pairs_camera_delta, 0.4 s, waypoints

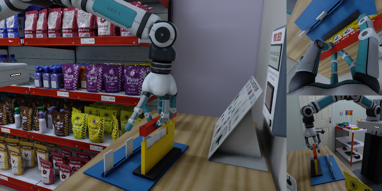R 38 77 665, -8 96 28, 86 21 -47, 17, tips 0 -17 146, 90 -29 145, 9 14 146, -9 13 146, -100 -33 140. Base. Camera 380, 0 -98 -22

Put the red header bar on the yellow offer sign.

position x=+1 y=+13 z=+3 rotation rx=+0.0 ry=-0.1 rz=+0.7 grip=-15 thumb thumb_x=+0 thumb_y=+19 thumb_z=-12 index index_x=+0 index_y=-1 index_z=+0 middle middle_x=-4 middle_y=-16 middle_z=-9 ring ring_x=+4 ring_y=-17 ring_z=-9 little little_x=+0 little_y=+0 little_z=+1
